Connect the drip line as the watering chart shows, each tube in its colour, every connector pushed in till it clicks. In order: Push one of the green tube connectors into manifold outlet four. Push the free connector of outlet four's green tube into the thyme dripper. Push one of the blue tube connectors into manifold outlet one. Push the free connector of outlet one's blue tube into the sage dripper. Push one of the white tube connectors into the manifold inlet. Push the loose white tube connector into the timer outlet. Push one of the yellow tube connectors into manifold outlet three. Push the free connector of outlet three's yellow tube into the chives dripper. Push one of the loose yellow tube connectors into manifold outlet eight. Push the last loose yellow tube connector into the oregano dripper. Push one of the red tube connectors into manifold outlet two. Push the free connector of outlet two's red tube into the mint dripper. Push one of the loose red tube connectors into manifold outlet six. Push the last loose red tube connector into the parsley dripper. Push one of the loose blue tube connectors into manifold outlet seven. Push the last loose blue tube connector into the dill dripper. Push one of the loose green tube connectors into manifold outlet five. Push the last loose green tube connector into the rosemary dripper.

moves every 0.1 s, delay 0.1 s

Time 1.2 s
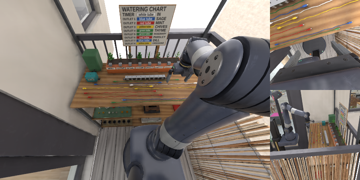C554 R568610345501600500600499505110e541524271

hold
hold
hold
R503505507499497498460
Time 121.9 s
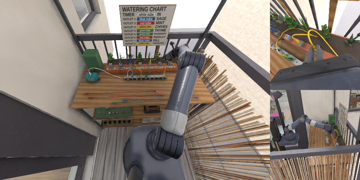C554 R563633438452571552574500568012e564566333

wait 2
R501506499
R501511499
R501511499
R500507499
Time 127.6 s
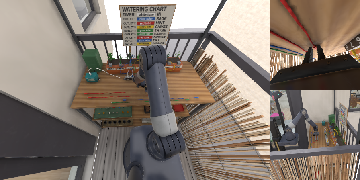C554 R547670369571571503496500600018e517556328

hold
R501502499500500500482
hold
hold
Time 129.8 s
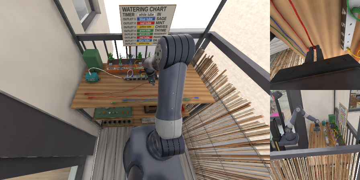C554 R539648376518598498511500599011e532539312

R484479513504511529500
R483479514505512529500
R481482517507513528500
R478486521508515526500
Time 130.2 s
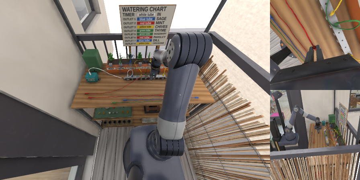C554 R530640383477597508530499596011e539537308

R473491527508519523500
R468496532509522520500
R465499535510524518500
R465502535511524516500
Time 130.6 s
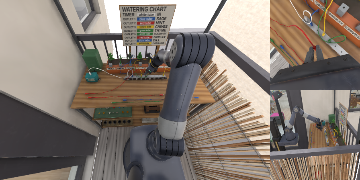C554 R518637395457586528555500584011e540538310

R468511531511522513500
R473522526510519510500
R480533518507515507500
R486537511505511504500
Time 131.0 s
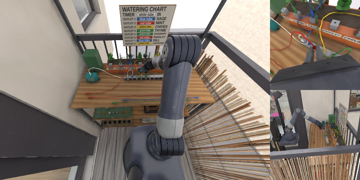C554 R506645407455573552576500565011e535543317

R493531505503506502500
R497520501501503500500
R499510500500501500500
R499504499
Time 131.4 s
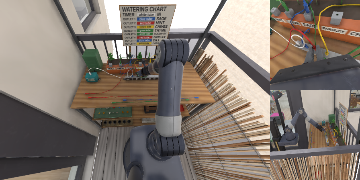C554 R504654409458571557580499561011e533548322

hold
hold
hold
R499506499
R499511499
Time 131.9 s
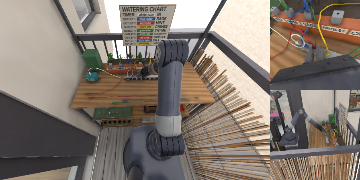C554 R504654409457571556580500561011e533548323

R499510499
R500506499
R500506499
R500507499
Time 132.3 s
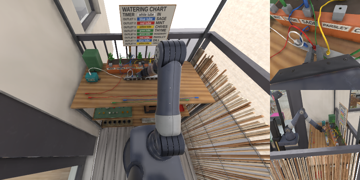C554 R504658409457570557580499561011e533550325

R500509499
R500511499
R500512499
R500512499
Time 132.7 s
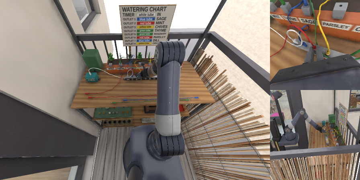C554 R504660409457570557580499561011e533551326

R500510499
R500509499
R500505498
R500500498
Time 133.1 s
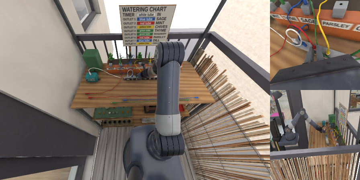C554 R504660409457570557580500561011e533551326

R500499498
hold
hold
R500499499500500500514
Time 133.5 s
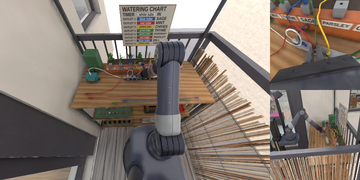C554 R504660409458571557580499560011e532551326

R500499499500500500509
hold
R501501499
R502499497499500501506
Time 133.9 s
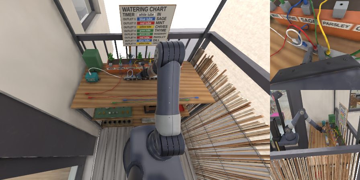C554 R504659408458571557580499560020e532551325

R504494495
R505488489499502503500
R505482483497503505500
R496480478493506509500
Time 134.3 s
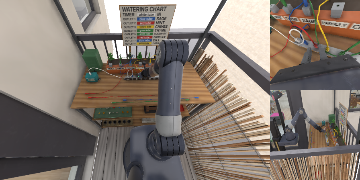C554 R506654404456570556581505559026e534546321

R479483475488510514500
R462487474484513519500
R452490474481516521500
R447492474479516521500
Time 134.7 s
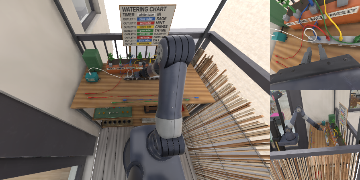C554 R491648393448570549585537538026e530541313

R445492473477516520500
R446492473476516519500
R446492474475517518500
R446494475474517517500
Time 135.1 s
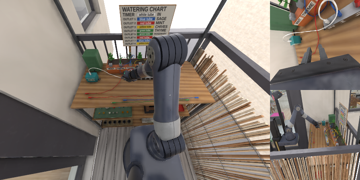C554 R468644381439569538574567499026e521539309

R447496477473516516500
R448501481472516514500
R449508485472516512500
R450512488471517511500
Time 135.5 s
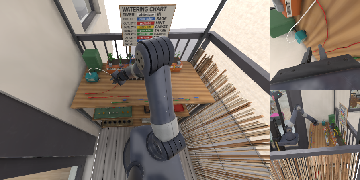C554 R445644373432569525554570454026e511542309

R450514489470517509500
R451514489470517507500
R450514489470517506500
R450514489470517505500
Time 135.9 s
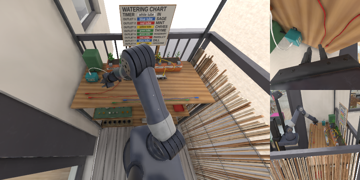C554 R420651367429570509528540413026e499550313

R451515490471517503500
R455518490474515501500
R461522490479513500500
R471521491485510500500
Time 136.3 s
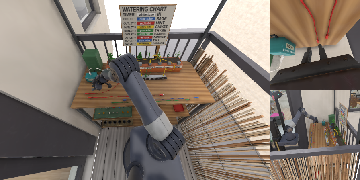C554 R402659363430571498508506401026e488562317

R482516493491506500500
R492510497
R498505499499501501500
hold
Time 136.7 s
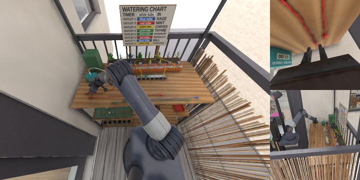C554 R398663362429571497504500400026e484567317

R501500500500500500500
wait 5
R501500500
hold
hold
R494505499500500500492
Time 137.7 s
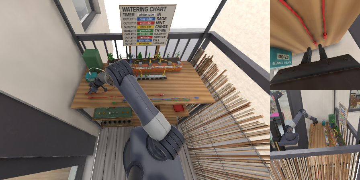C554 R398663362429571497504500400026e484567318

R487510498
R482516498500499500500
R482517498
R488516498
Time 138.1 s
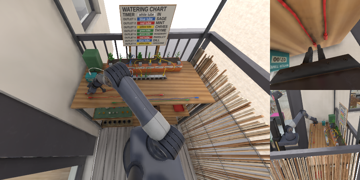C554 R392667362430571496505500400018e479574318

R496510499
R500505500
hold
hold
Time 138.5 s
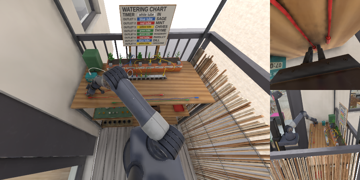C554 R390670361429571496505500400018e478576319

hold
R501503500500500500482
hold
hold
hold
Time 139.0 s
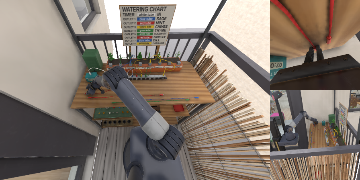C554 R390670362429570497505501400012e478576319

hold
hold
R501490498500500496500
R501477499500500492500
R501466503500499488500
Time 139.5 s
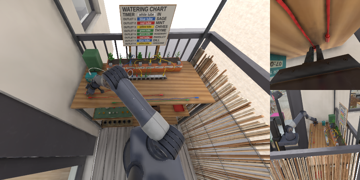C554 R390664362435576497505500400011e478573317

R504467506500499485500
R504479505501500489500
R502493501
hold
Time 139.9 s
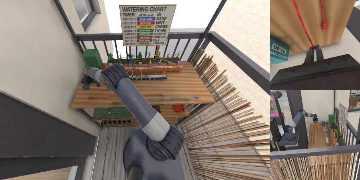C554 R391656363445584497506500400011e479570315

hold
R507495498500498497500
R516487496500494493500
R527475494502488487500
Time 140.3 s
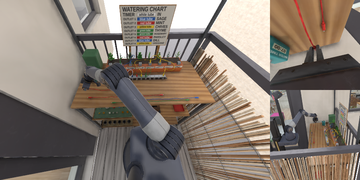C554 R394654362449586495509500400011e480568314

R537467491503484482500
R544461489505482479500
R546460489506481478500
R547458488508480478500
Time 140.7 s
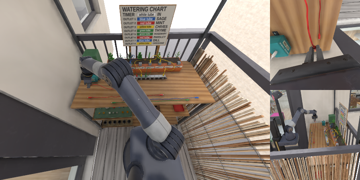C554 R412638359477597493534501406011e485558309

R547458488509479478500
R548457488511480479500
R547458490513480480500
R543461497514480481500
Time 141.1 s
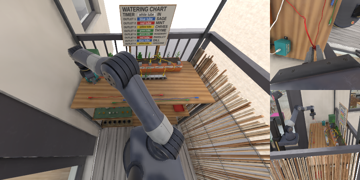C554 R434617354511599510563501423011e491545298

R536467508513481483500
R524474529512483487500
R511482549511484490500
R503488565511485491500
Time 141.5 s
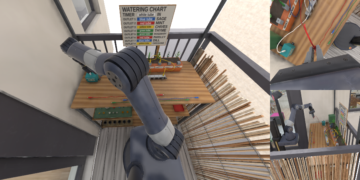C554 R442607366523593529579500439011e494543296

R499490570511485493500
R498491572511485494500
R497491573511485495500
R497493571512486496500
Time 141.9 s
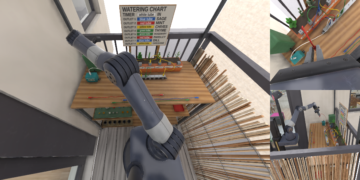C554 R441602400523584549591499459011e488556310

R497498568512486496500
R497513559510487497500
R497529547509488498500
R497543537508490499500
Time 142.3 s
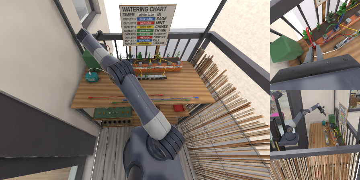C554 R440609423516575564597499476011e485570321

R497552530506491500500
R497552524505492500500
R498546518504494500500
R499532510502496500500
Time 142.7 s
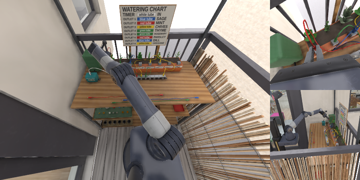C554 R439630433511571570599499485011e485578326

R499519503
R500508500
hold
hold
